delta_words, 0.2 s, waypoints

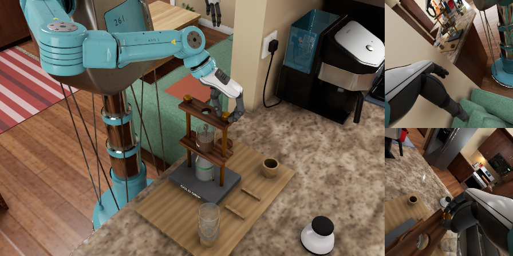R 84 608 749, -1 100 0, 92 1 -40, 17, tips 15 32 124, 21 63 125, 4 64 125. L 81 695 1531, 0 100 0, -26 0 97, 96, tips 15 12 123, 21 -106 124, 4 -106 125. Base. Camera 938, -1 66 75, 100 1 0

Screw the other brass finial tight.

R right 1 up 1 near 1 cw 27 close 14t501510497i499493498m500494498 L right 0 B500500500
